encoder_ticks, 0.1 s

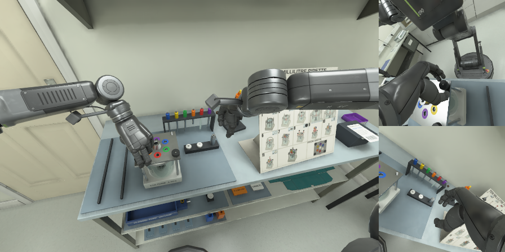R joints 129 58 -118 132 -110 73 -99, 415 -219 1054, 0 0 -100, 100 -9 0, 40, tips 15 19 124, 24 74 125, 7 74 125, -10 40 66, -21 39 60. L joints 105 27 -109 87 140 -82 -98, 399 76 994, 0 0 -100, 85 53 0, 36, tips 15 -22 124, 24 -72 125, 6 -72 125, -10 -40 66, -21 -39 60. Torso joints 305. Base. Head -13 41. Camera 90 -19 1401, 71 -16 -68, -22 -98 1
3513,2712,706,3545,796,2873,922,40,15,19,124,24,74,125,7,74,125,-10,40,66,-21,39,60,3242,2356,811,3033,3642,1117,928,36,15,-22,124,24,-72,125,6,-72,125,-10,-40,66,-21,-39,60,305,0,0,2048,1905,2518

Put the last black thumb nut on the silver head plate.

3513,2712,705,3544,795,2873,922,41,15,19,124,24,74,125,7,75,125,-10,40,66,-21,39,60,3284,2459,765,3157,3639,1347,1195,36,15,-21,124,24,-72,125,6,-72,125,-10,-40,66,-21,-39,59,306,0,0,2048,1906,2518
